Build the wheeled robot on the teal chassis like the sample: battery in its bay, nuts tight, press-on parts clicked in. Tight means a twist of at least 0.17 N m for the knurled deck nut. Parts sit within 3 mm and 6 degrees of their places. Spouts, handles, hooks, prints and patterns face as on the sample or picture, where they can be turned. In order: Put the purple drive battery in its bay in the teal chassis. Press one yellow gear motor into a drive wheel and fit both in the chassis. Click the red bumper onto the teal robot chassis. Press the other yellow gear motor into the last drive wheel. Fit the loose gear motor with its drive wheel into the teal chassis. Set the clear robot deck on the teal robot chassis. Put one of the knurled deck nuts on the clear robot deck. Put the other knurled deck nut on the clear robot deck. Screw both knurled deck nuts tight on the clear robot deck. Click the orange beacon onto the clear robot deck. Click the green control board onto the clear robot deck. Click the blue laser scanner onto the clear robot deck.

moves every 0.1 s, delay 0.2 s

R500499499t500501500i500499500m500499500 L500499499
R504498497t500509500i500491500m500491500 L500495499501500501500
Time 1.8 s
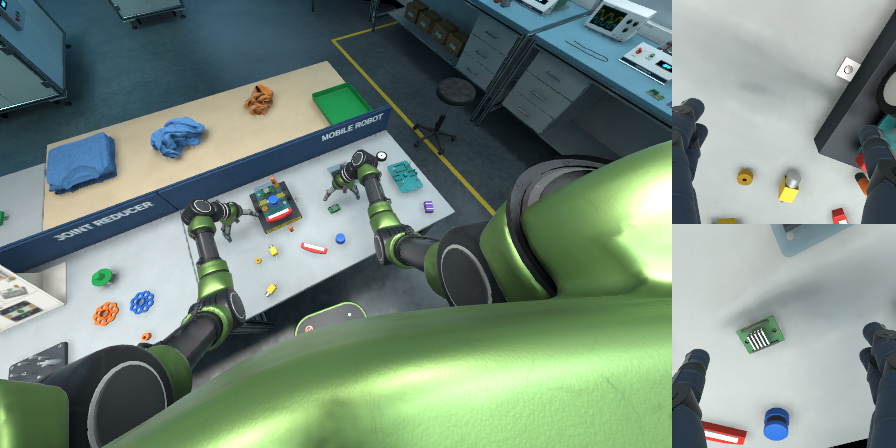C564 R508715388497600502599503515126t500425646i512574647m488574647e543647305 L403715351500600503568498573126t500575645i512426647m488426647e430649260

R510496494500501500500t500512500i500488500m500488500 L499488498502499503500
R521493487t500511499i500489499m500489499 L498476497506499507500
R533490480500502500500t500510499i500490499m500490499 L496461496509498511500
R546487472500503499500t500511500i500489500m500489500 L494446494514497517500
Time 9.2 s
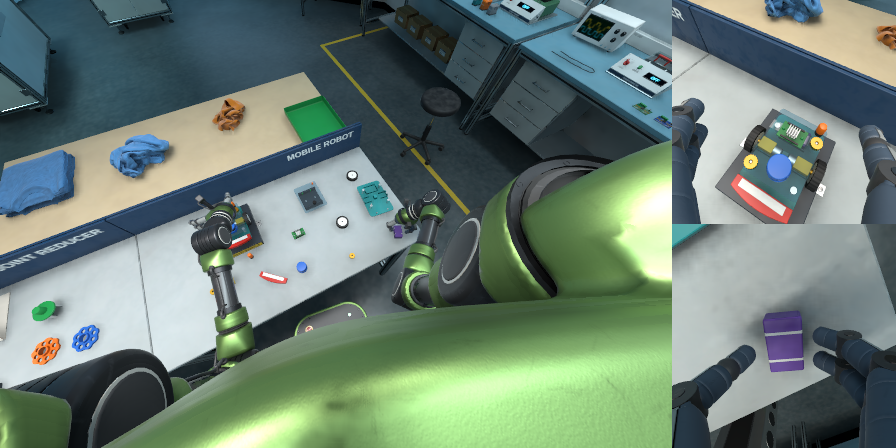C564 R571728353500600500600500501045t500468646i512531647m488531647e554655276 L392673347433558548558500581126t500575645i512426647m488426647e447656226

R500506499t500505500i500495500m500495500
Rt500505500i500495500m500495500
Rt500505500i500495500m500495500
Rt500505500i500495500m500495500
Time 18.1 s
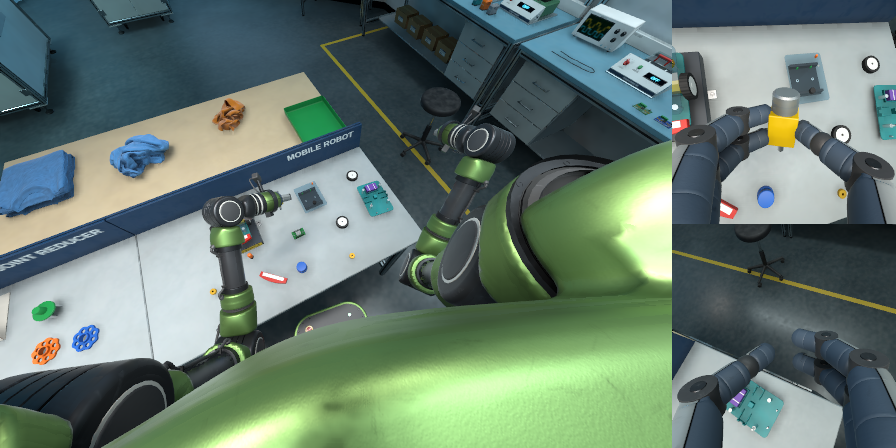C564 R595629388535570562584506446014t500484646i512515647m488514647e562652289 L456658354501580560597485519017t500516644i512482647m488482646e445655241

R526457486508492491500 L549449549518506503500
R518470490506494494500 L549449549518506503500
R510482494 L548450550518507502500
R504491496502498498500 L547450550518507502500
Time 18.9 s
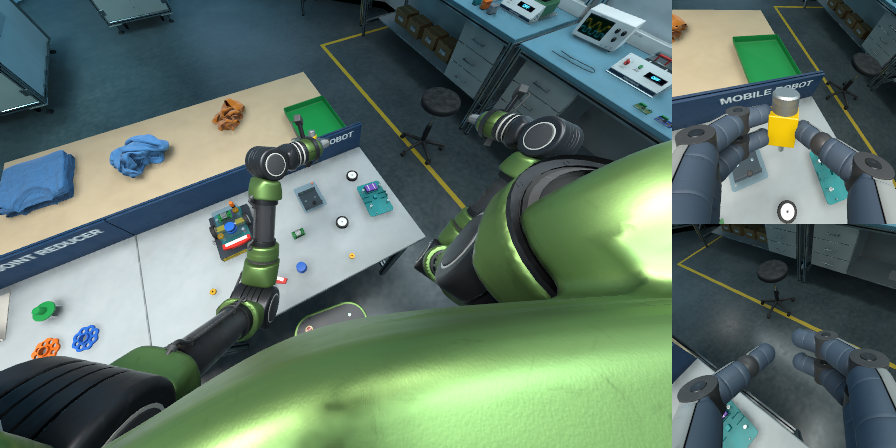C564 R606612383535557574590500457014t500484646i512515647m488514647e571649293 L487626388507552585599488500017t500516644i512482647m488482646e453647269

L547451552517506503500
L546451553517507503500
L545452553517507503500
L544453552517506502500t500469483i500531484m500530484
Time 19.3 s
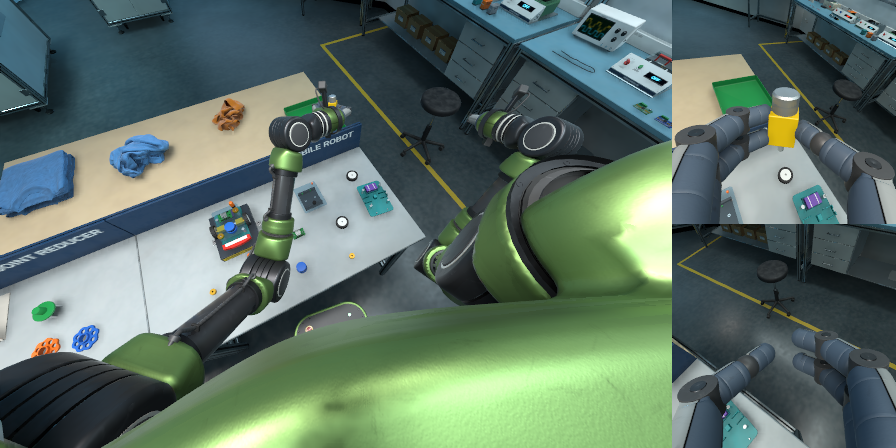C564 R606612383535557574590500457014t500484646i512515647m488514647e571649293 L502610405511537592599493491017t500516644i512482647m488482646e460637284

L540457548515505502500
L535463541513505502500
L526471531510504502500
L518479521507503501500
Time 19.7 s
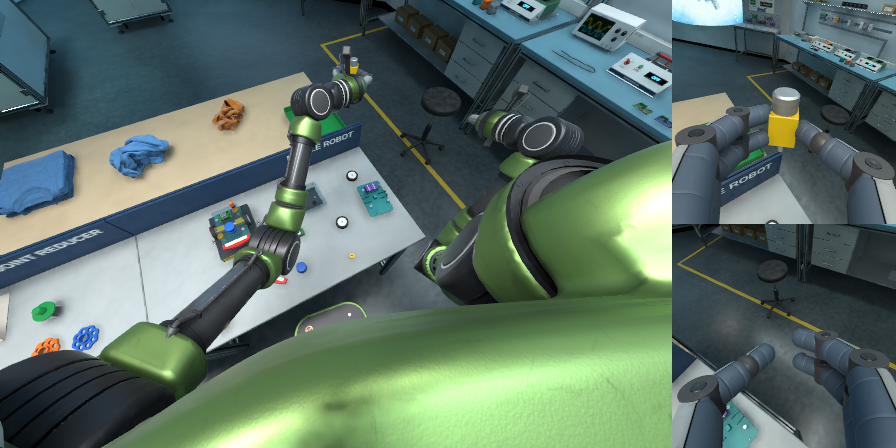C564 R606612383535557574590500457014t500484646i512515647m488514647e571649293 L516596422516521596599498484017t500516644i512482647m488482646e466624296

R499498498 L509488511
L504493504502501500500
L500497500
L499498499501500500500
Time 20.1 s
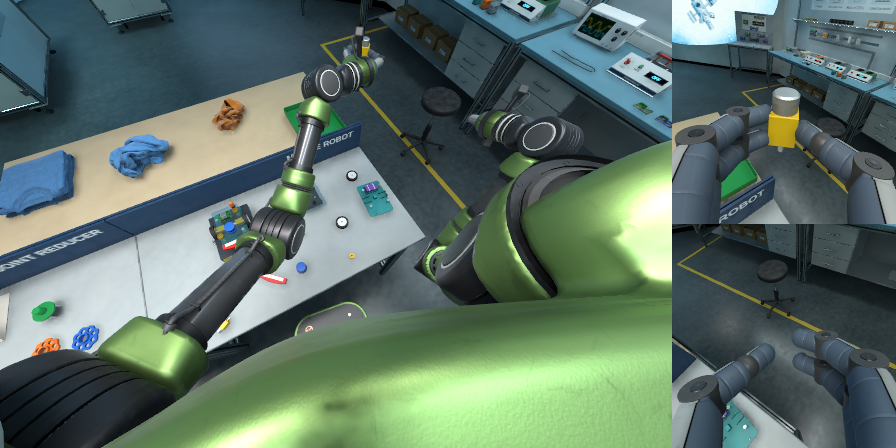C564 R606612383535557574590500457014t500484646i512515647m488514647e571649293 L521591428518516597598500482017t500516644i512482647m488482646e469617301

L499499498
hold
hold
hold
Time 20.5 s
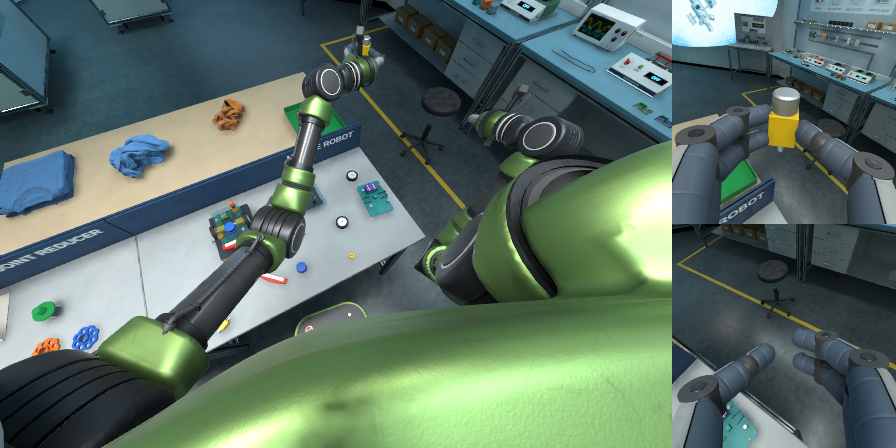C564 R606612383535557574590500457014t500484646i512515647m488514647e571649293 L521591428518515597598500482017t500516644i512482647m488482646e469617301

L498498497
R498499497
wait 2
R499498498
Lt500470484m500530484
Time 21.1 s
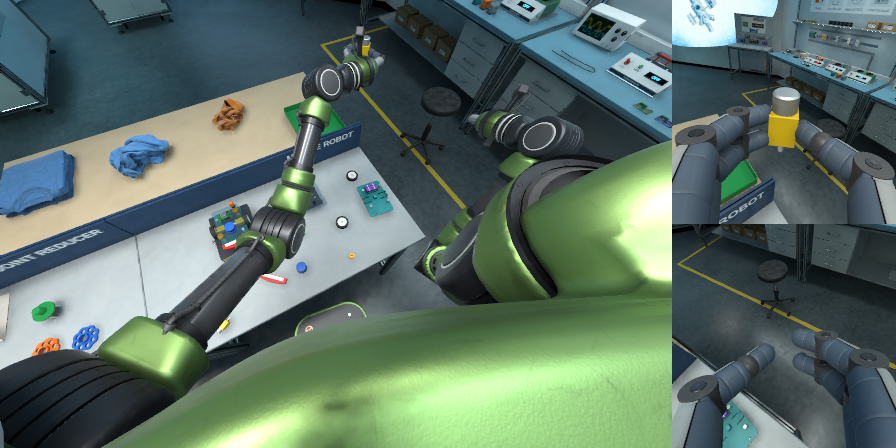C564 R605612383535557574590500457014t500484646i512515647m488514647e571649293 L521591428518515597598500482017t500516644i512482647m488482646e469617301

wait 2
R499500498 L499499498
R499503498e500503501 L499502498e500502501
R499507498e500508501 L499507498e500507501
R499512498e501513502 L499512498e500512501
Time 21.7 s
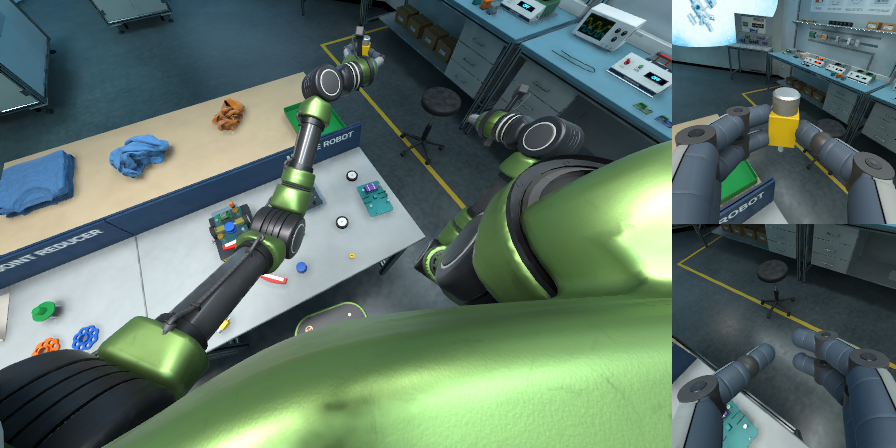C564 R605612382535557574590500457014t500484646i512515647m488514647e571650293 L521591428518515597598500482017t500517644i512482646m488482646e469618301

R500517498e501518502 L499517498e500517501
R500522499e500523502 L499521498e500522501
R500527499e500527500 L499526498e500526501
R499531498e498529499 L499531498e500529500
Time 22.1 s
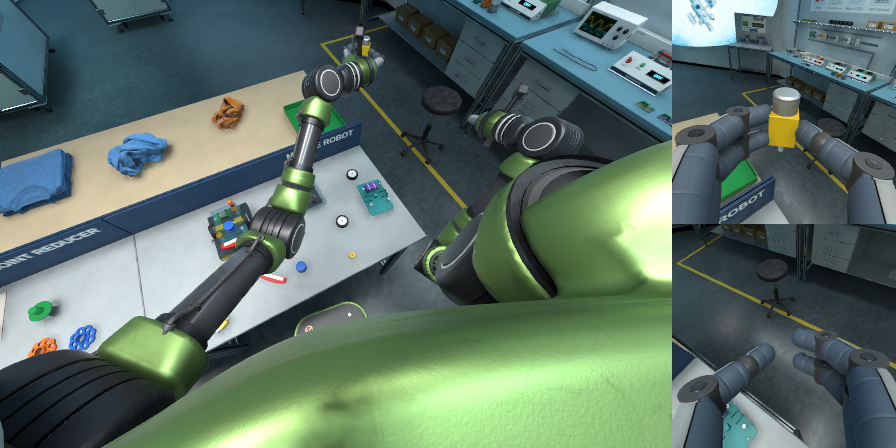C564 R606612383535557574590500457014t500484646i512515647m488514647e571650293 L521591428518515597598500482017t500517644i512482646m488482646e469618301

R499534498e497531497 L499534498e500530499
R499533498e497530498 L499533498e500530500
R499530498e499529499 L499530497e500528500
R499528498e499528500 L500528498e500527501
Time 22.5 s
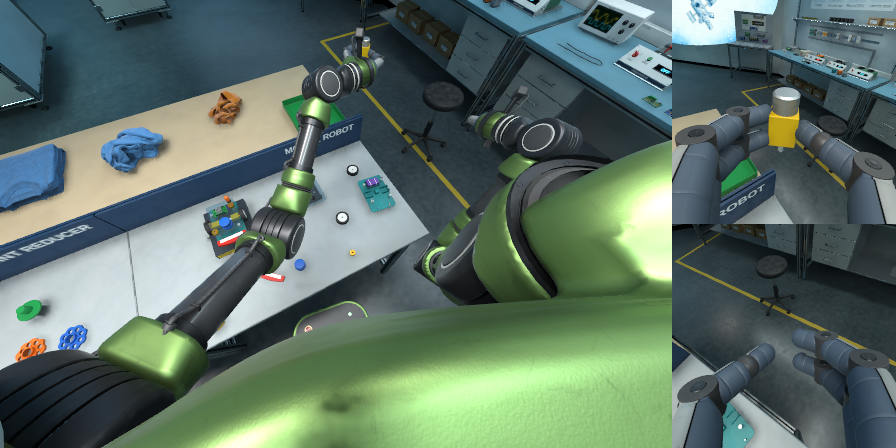C564 R606613382535557574590500457014t500484646i512515647m488514647e570651292 L521592428518515597598500482017t500517644i512482646m488482646e468619300

R499526498e501527502 L500526498e501526501
R499526498e501528502 L500526498e501526501
R499527499e501528502 L499527498e500527501
R499527499e501528502 L499526498e500527501
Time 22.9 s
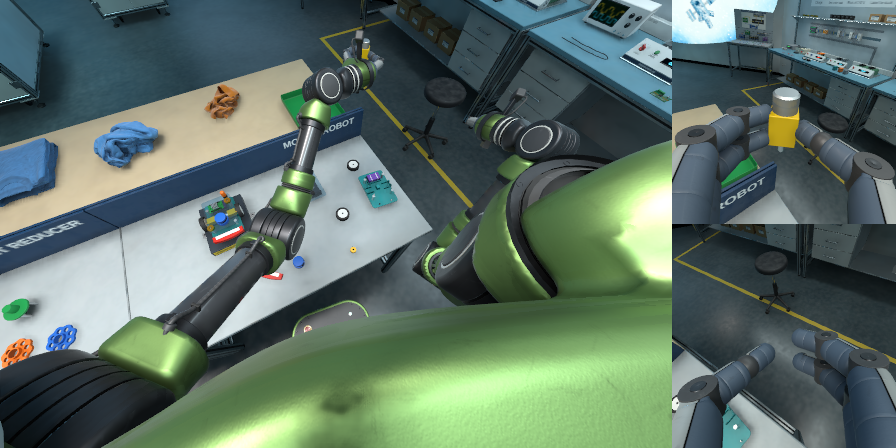C564 R606614382535557574590500457014t500484646i512515647m488514647e570651292 L521593428518515597598500482017t500517644i512482646m488482646e469619300

R499528499e500528501 L499527498e500527501
R499527498e500528501 L499526498e500527501
R499528498e500528501 L499528498e500527501
R499527498e500528501 L499527498e500527501
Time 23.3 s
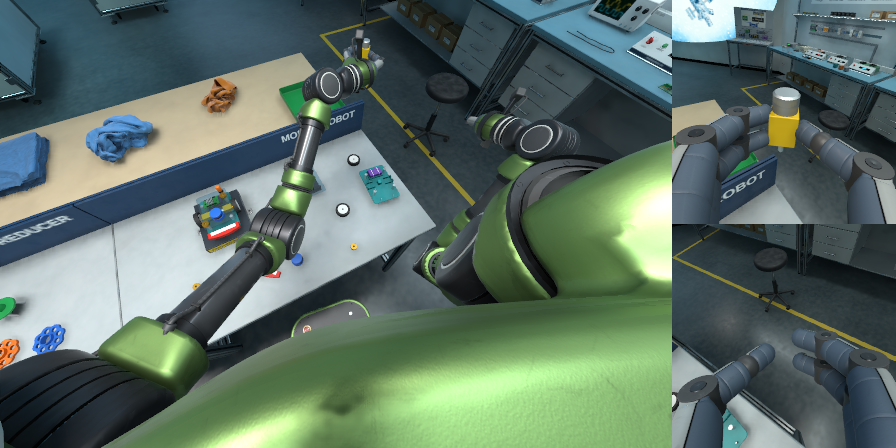C564 R605614383535557574590500457014t500484646i512515647m488514647e570651292 L521593428518515597598500482017t500517644i512482646m488482646e469619301

R500526498e501528502 L499527498e500527501
R500527498e500528501 L499527498e500527501
R500527498e500528501 L499527498e500527501
R499528499e500528500 L499528498e500527501
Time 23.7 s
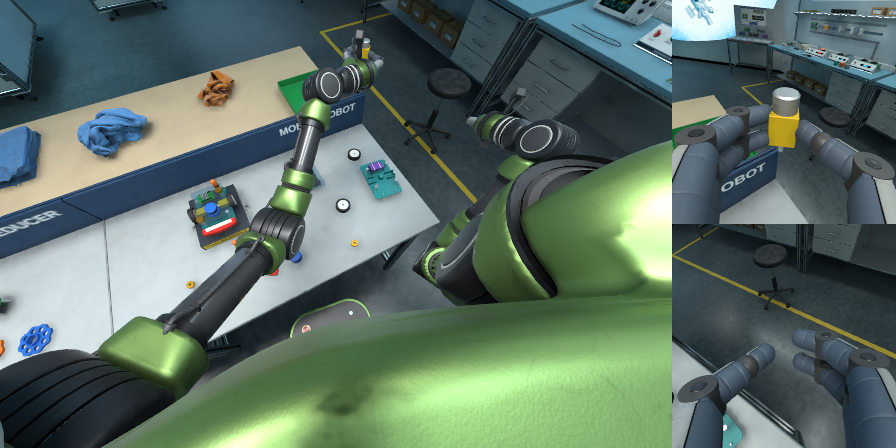C564 R605614383535557574590500457014t500484646i512515647m488514647e570651292 L521593428518515597598500482017t500517644i512482646m488482646e469619301

R499527499e500528501 L499527498e500527501
R499527499e500528501 L499527498e500527501
R499526498e501528502 L500526498e500526501
R499526498e501528502 L500526498e501527501
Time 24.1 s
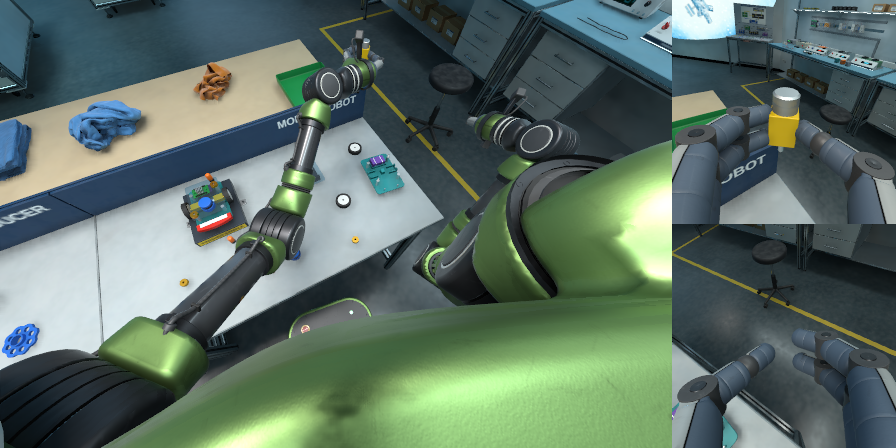C564 R606614383535557574590500457014t500484646i512515647m488514647e570651292 L521593428518515597598500482017t500517644i512482646m488482646e469619301

R499528498e500529501 L500527498e500527501
R499528498e500529501 L499527498e500527501
R499528499e500529501 L499528498e500527501
R500527499e500528501 L499527499e500527501
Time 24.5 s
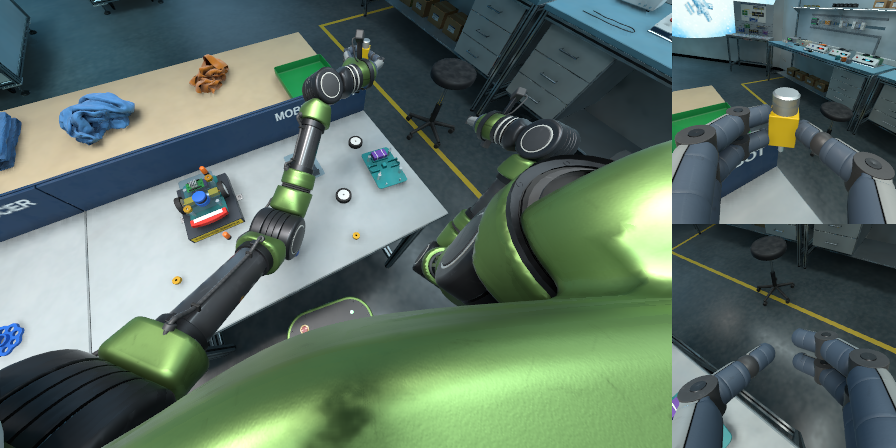C564 R605614383535557574590500457014t500484646i512515647m488514647e570651292 L521593428518515597598500482017t500517644i512482646m488482646e469619301

R500526499e501528502 L499527499t500470485i500531483m500531484e500527501
R500527498e501528501 L499527499e500527501
R499528498e500529501 L499527498e500528501
R499527498e501529502 L499526498e500528501
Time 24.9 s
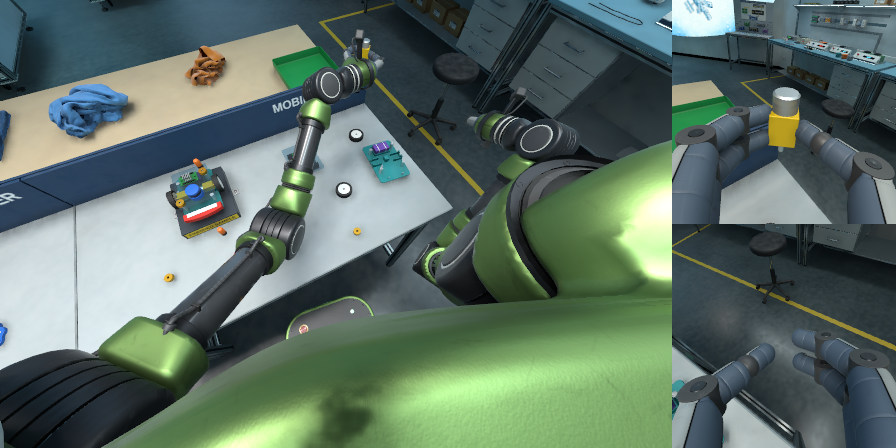C564 R606614383535557574590500457014t500484646i512515647m488514647e570651292 L521593428518515597598500482017t500517645i512483646m488483646e469619301

R499524499e502528504 L499524498e501527502
R499519499e503524505 L499519498e501523502
R499514499e503518504 L500514498e501517502
R499509498e501511502 L500508498
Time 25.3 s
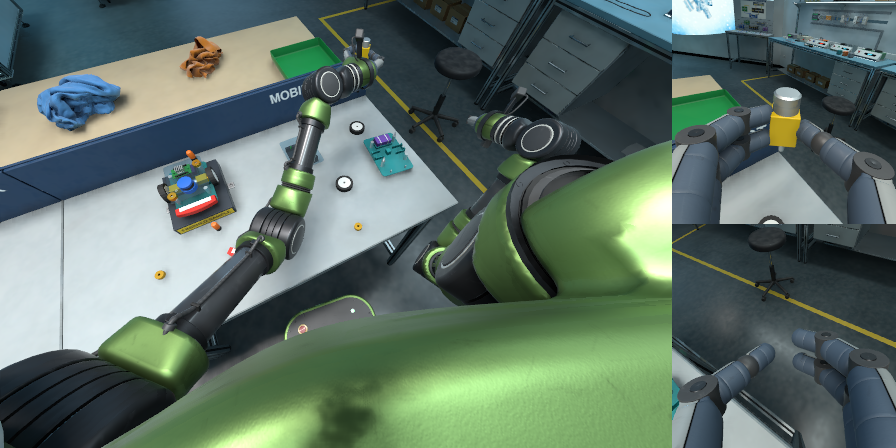C564 R606613383535557574590500457014t500484646i512515647m488514647e571651293 L521592428518515597598500482017t500518645i512483646m488483646e469619301

hold
L499501498
hold
R500500499
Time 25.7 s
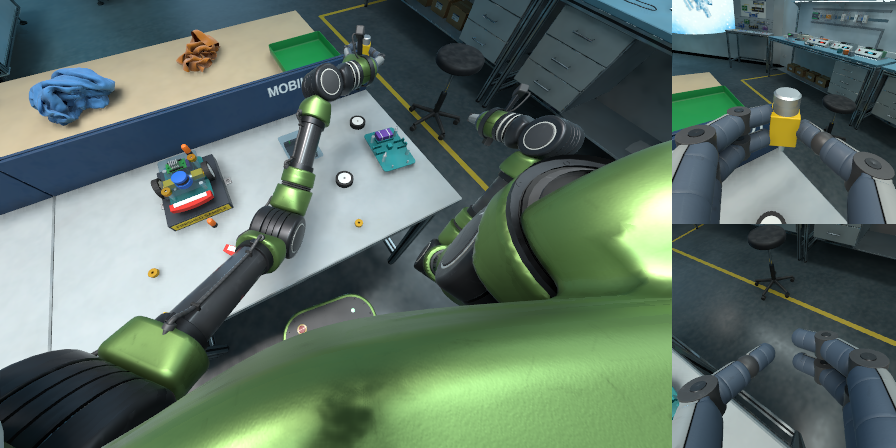C564 R605612383535557574590500457014t500484646i512515647m488514647e571649293 L521591428518515597598500482017t500518645i512483646m488483646e469617301

L499500499
hold
hold
L499506498
L499515498
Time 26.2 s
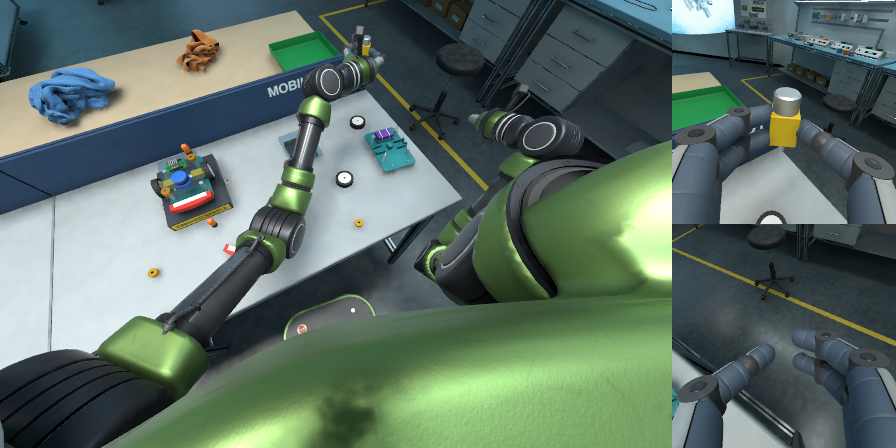C564 R606612383535557574590500457014t500484646i512515647m488514647e571649293 L521591428518515597598500482017t500518645i512483646m488483646e469617301

L499531499
L499545499
L499562499
L499572498
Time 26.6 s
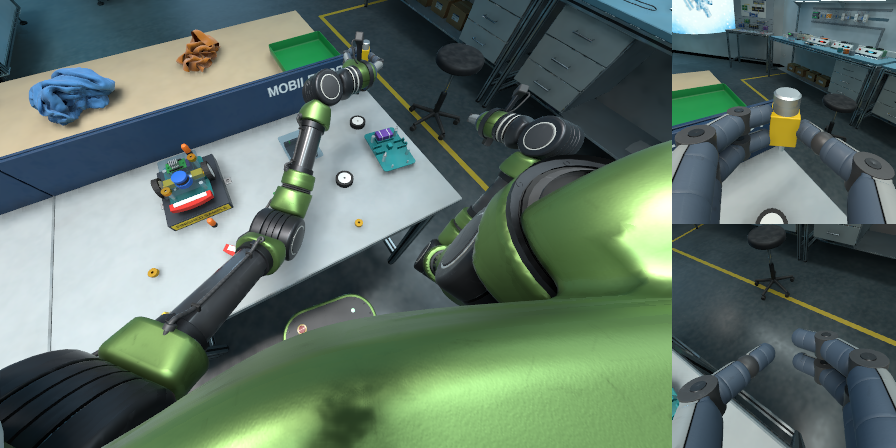C564 R606612383535557574590500457014t500484646i512515647m488514647e571649293 L521597428518515597598500482017t500518645i512483646m488483646e468620299

L499577498
L499574498
L499565498
L499553498
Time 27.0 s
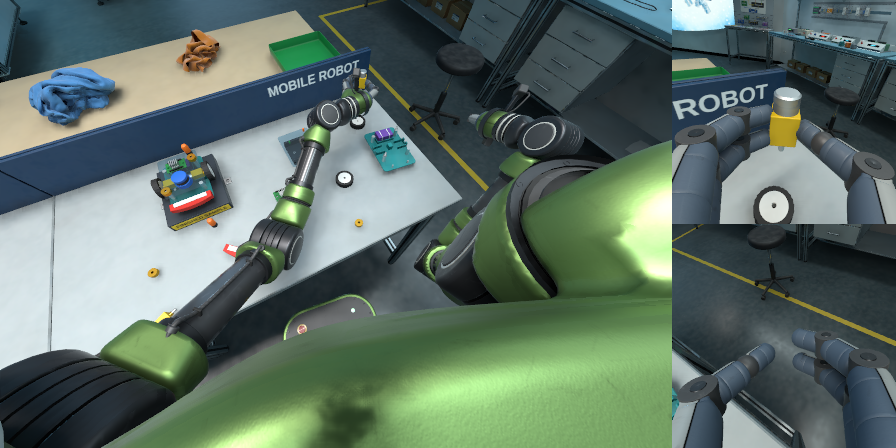C564 R606612383535557574590500457014t500484646i512515647m488514647e571649293 L521619428518515597598500481017t500518645i512483646m488483646e467625295

L499538498
L499525498
L499513499
hold
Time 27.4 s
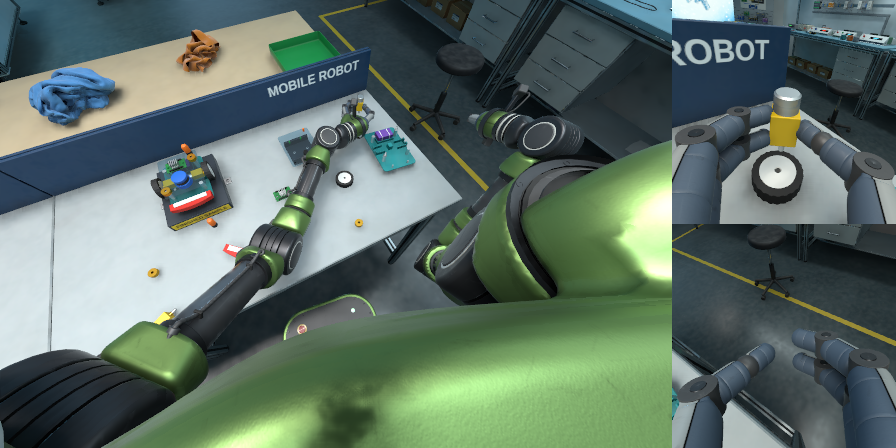C564 R606612383535557574590500457014t500484646i512515647m488514647e571649293 L521636428518515597598500482017t500518645i512483646m488483646e467626294

hold
hold
hold
hold
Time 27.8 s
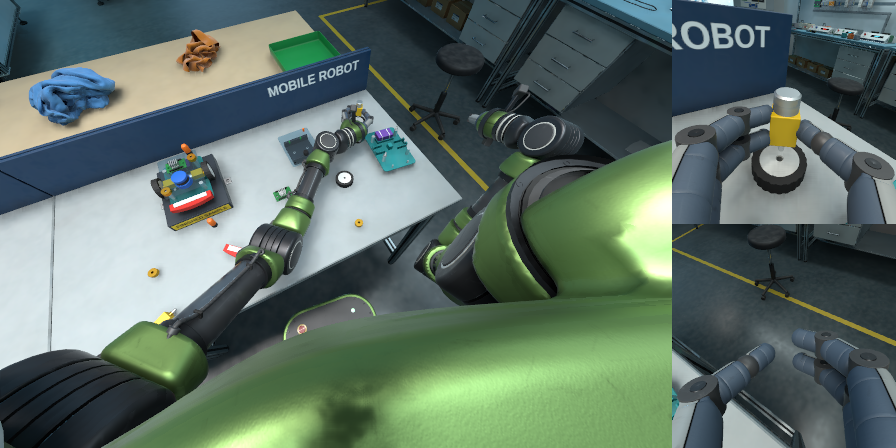C564 R606612383535557574590500457014t500484646i512515647m488514647e571649293 L521639428518515597598500482017t500518645i512483646m488483646e467626294

hold
L500498499t500468483i500529485m500529484
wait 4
L499500499
L499502499
L499504499
L499506499501500499500
L499506499
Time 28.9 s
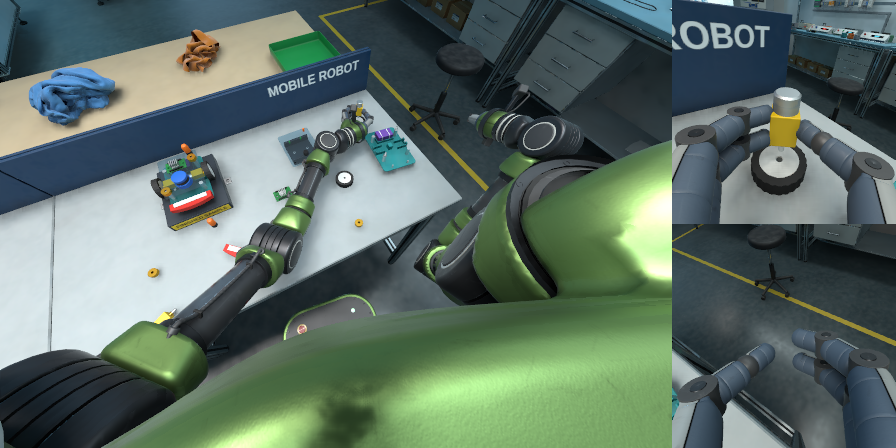C564 R606612383535557574590500457014t500484646i512515647m488514647e571649293 L521639428518515597598500482017t500518645i512483646m488483646e467626295

L499506498
L499506498
L499506498
L499506498
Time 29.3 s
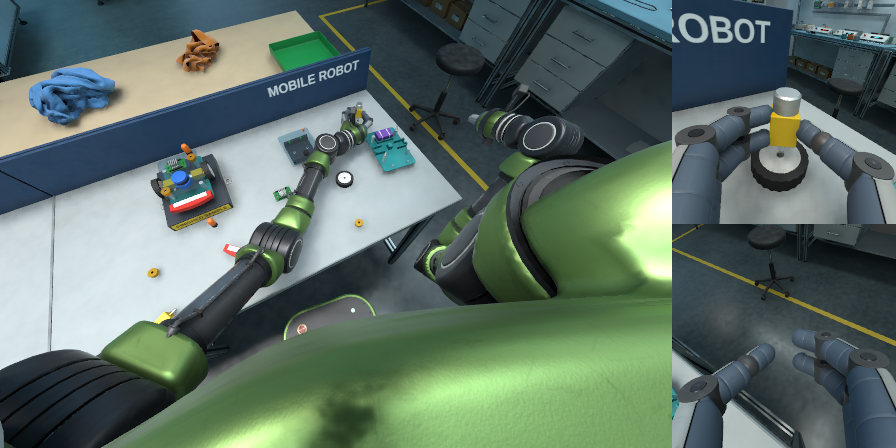C564 R606612383535557574590500457014t500484646i512515647m488514647e571649293 L521641428518514597598500482017t500518645i512483646m488483646e467625295

L499506499
L499506499
L499506499
L500506498
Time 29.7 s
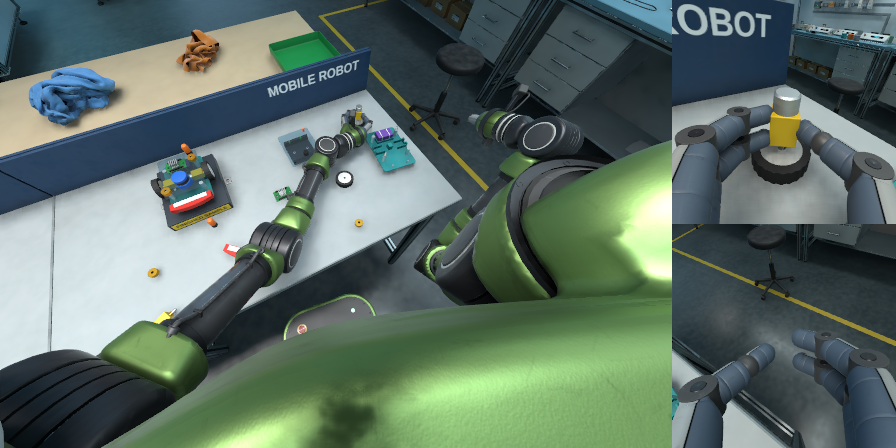C564 R606612383535557574590500457014t500484646i512515647m488514647e571649293 L520644428518514597598499482017t500518645i512483646m488483646e467625295

L500507498
L500509498
L499511498
L499514498
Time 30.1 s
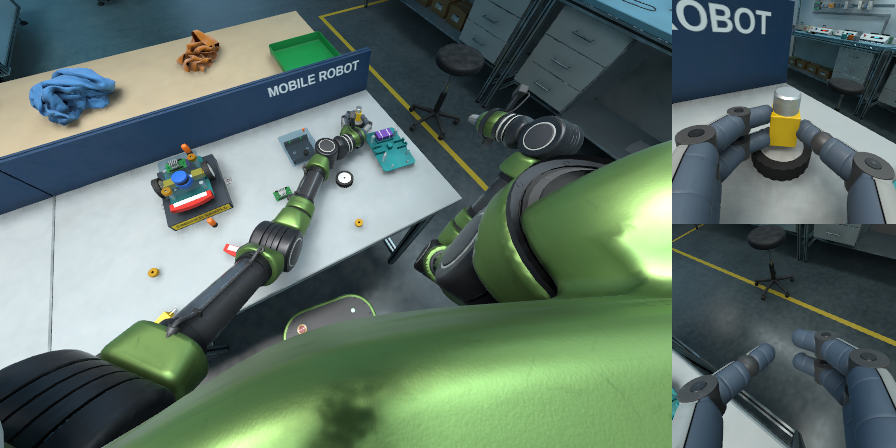C564 R606612383535557574590500457014t500484646i512515647m488514647e571649294 L521645429518513597598500482017t500518645i512483646m488483646e467624296

L499516498
L499518498t500466479i500527487m500527488
L499519498
L499522498
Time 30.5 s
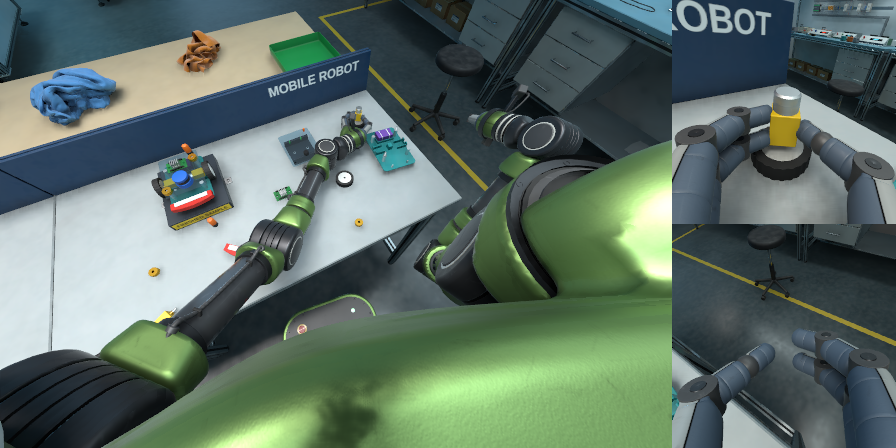C564 R606612383535557574590500457014t500484646i512515647m488514647e571649294 L521645429518512598598500482017t500517645i512483646m488483645e467624298

L499524498
L499526498
L499528498
L499530498
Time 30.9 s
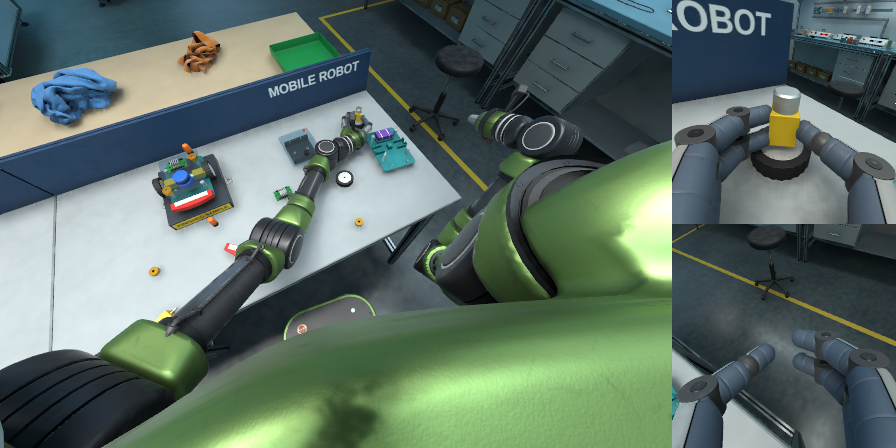C564 R606612384535557574590500457014t500484646i512515647m488514647e571650295 L521645430518511598598500482017t500517644i512483646m488483646e468623299

L500502502499500500500
L500502502499500500500
hold
hold
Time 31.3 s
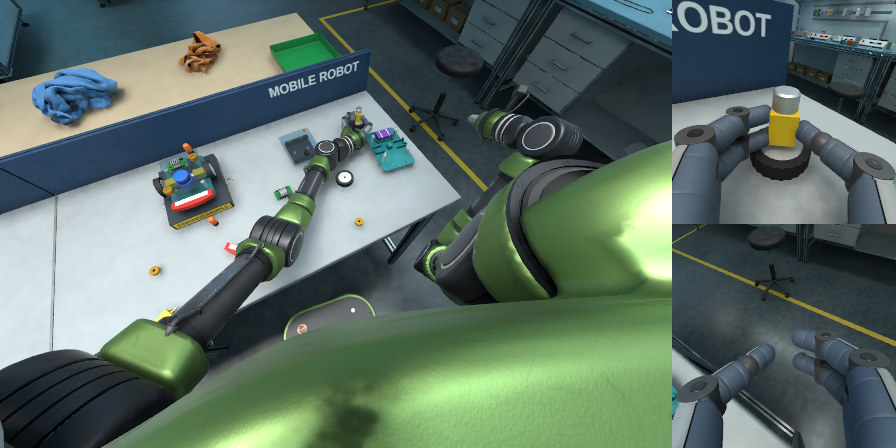C564 R606612384535557574590500457014t500484646i512515647m488514647e571650295 L521645431518510598598500482017t500517644i512483646m488483646e468623299

L499503500
hold
L499502499t500470483i500526488m500526488
L499498499t500474486i500523490m500523490
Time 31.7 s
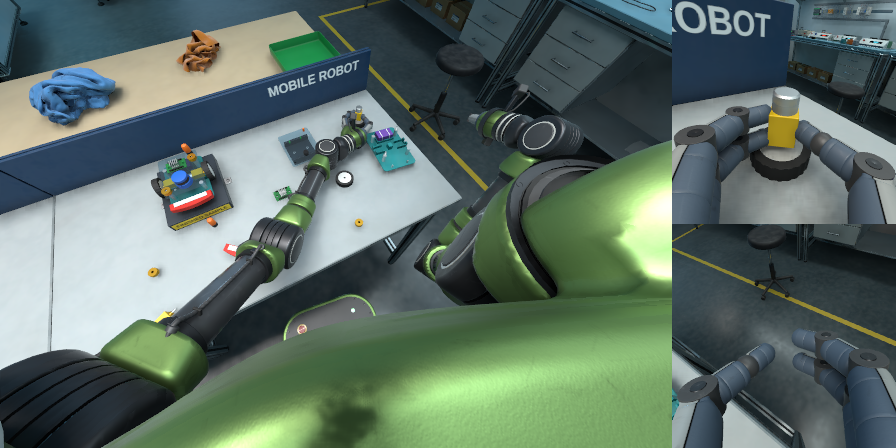C564 R606612383535557574590500457014t500484646i512515647m488514647e571649294 L521645430518511598598500482017t500516644i512482646m488482646e467623298

L499493499500500501500t500476489i500521492m500520492
L499485499503501503500t500478490i500519493m500519493
L498477499506502507500t500479491i500518493m500518493
L498471498512504515500t500480491m500517493
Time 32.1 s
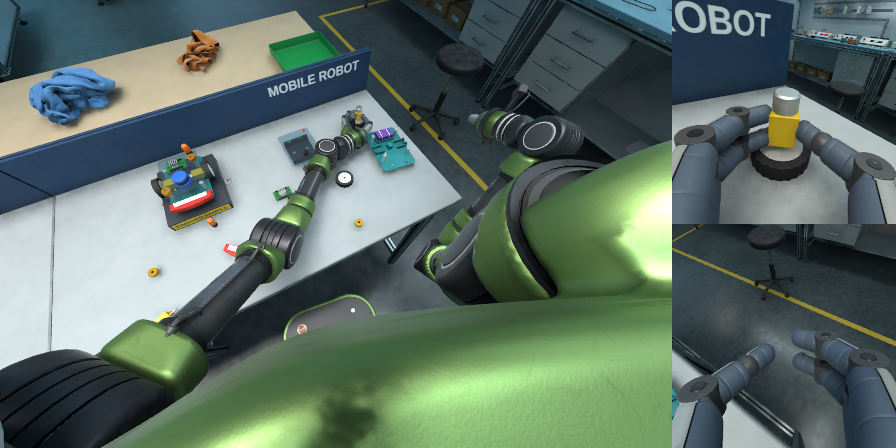C564 R606612383535557574590500457014t500484646i512515647m488514647e571649293 L521644429518511598598500482018t500517644i512482646m488482646e467624296

L497471498518507523500t500481492i500517493m500517494
L496473499524509532500m500516494
L495478500528511538500i500517494
L494480500531513542500t500482493i500516494
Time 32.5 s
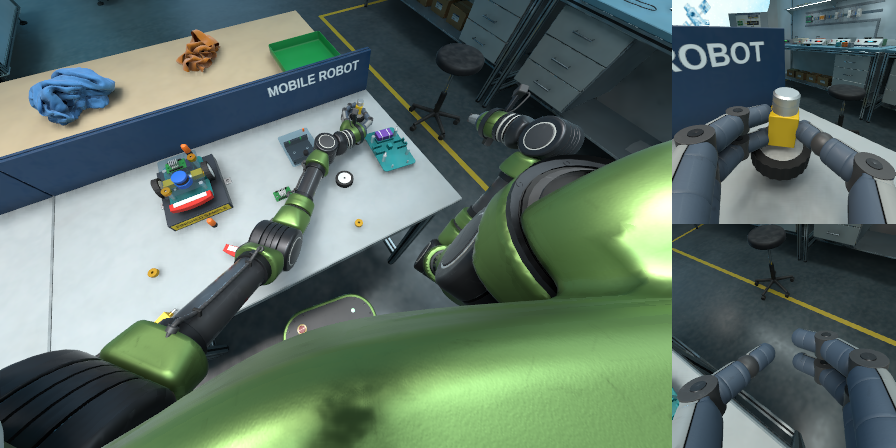C564 R606612383535557574590500457014t500484646i512515647m488514647e571649293 L521636429522501598596520478018t500517644i512482647m488482646e466624296

L493483499531515544500
L493484498531516544500
L492484497531517545500m500515494
L492484496531518545500
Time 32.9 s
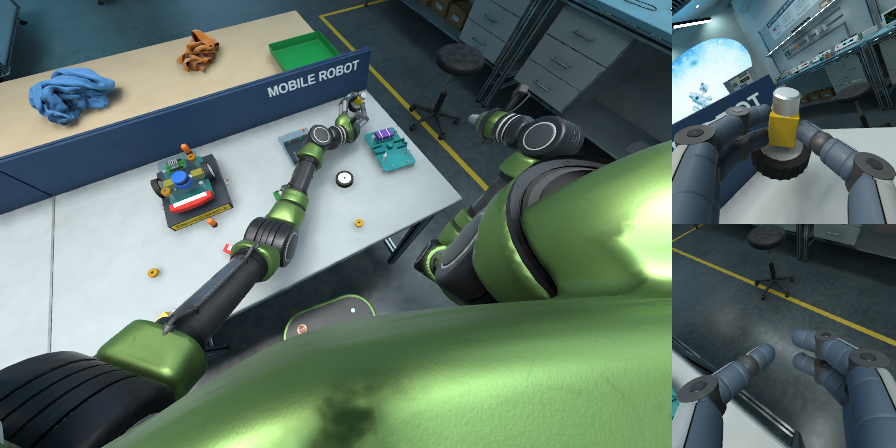C564 R606612383535557574590500457014t500484646i512515647m488514647e571649293 L519629430539484591572567481018t500517644i512482647m488482646e463622299

L491484496530519545500
L491485495529519545500
L491484494528520545500
L491485491527521546500
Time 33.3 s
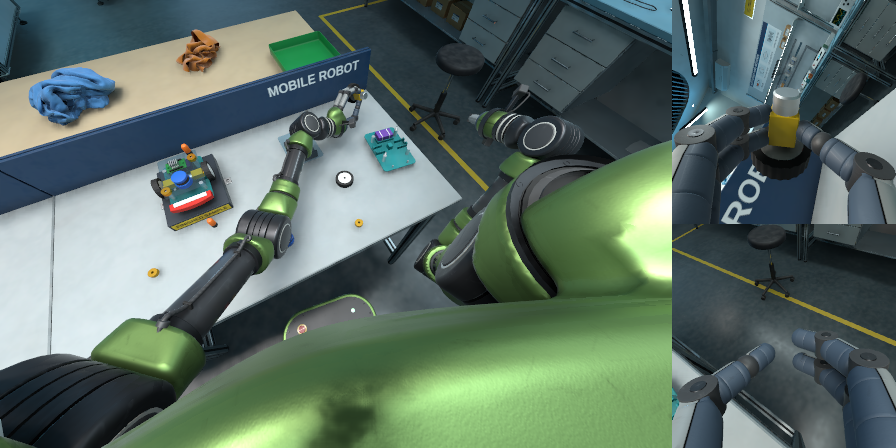C564 R606612383535557574590500457014t500484646i512515647m488514647e571649293 L518625428565482574528596499018t500517644i512482647m488482646e459618303

L490484490526522546500
L489485488525523546500
L490484487524523546500
L490486485523524547500
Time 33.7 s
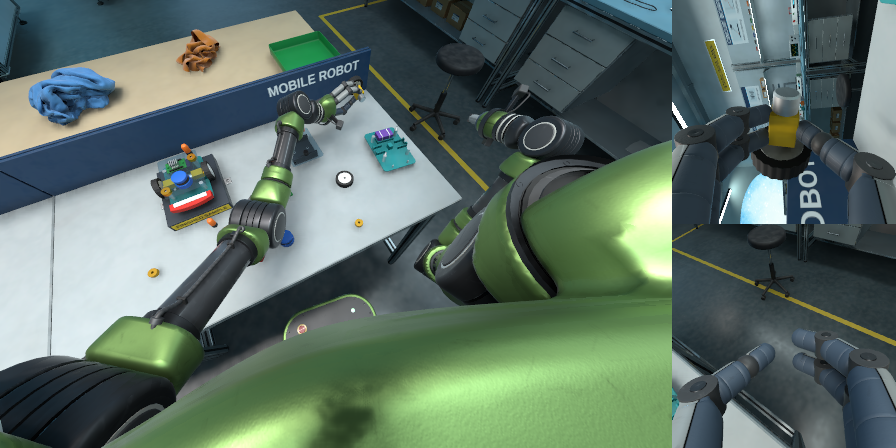C564 R606612383535557574590500457014t500484646i512515647m488514647e571649293 L515621426585502553481594527018t500517644i512482647m488482646e458613307

L490485483522524547500
L489486480519525548500
L489486479517525548500
L489488477514525549500
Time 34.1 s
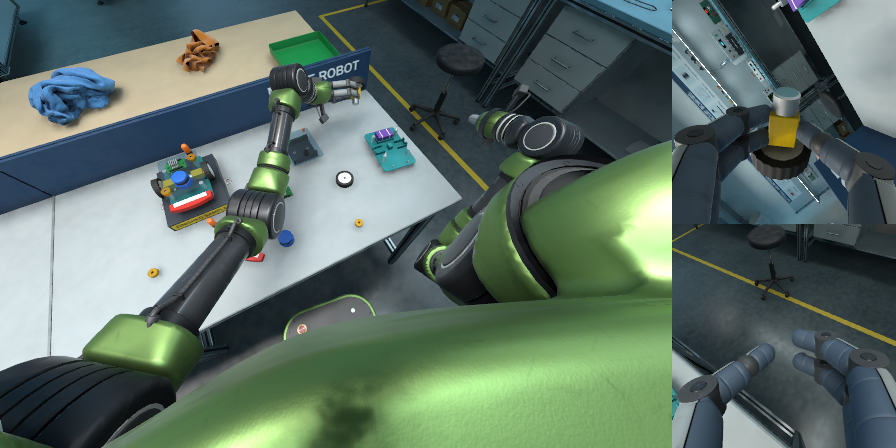C564 R606612383535557574590500457014t500484646i512515647m488514647e571649293 L513617421587536534450565557018t500517644i512482647m488482646e460608309

L490488477510526549500
L490490476505526550500
L491491476500525548500
L491494477495522544500
